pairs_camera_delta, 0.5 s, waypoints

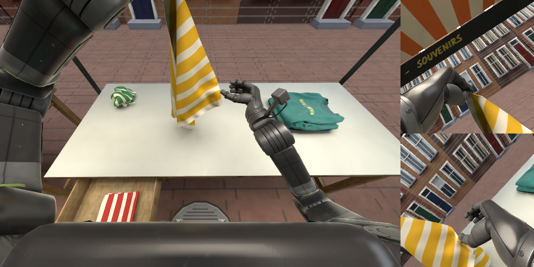R 98 -154 454, -76 -47 45, 64 -62 45, 41, tips 15 19 124, 21 75 126, 4 75 125, -12 75 121, -28 77 109. L -67 -345 290, 22 -39 90, -12 90 42, 0, tips 12 -42 124, 22 -48 125, 2 -47 125, -13 -47 122, -27 -49 109. Base. Head 0 54. Camera 1446, 0 -58 -81

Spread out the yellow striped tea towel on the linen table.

R: position x=-1 y=+39 z=+28 rotation rx=+0.1 ry=-0.5 rz=-0.1 grip=+1 thumb thumb_x=+0 thumb_y=+0 thumb_z=+0 index index_x=+0 index_y=+0 index_z=+0 middle middle_x=+0 middle_y=+1 middle_z=+0 ring ring_x=+0 ring_y=-1 ring_z=+1 little little_x=+0 little_y=+0 little_z=+0 | L: position x=-1 y=+0 z=+0 thumb thumb_x=+7 thumb_y=-30 thumb_z=-15 index index_x=-3 index_y=+18 index_z=-8 middle middle_x=+3 middle_y=+9 middle_z=-5 little little_x=+0 little_y=+0 little_z=+0 | base forward=+0 left=+0 turn_left=+0.0 | head pan=-0.1 tilt=+0.0
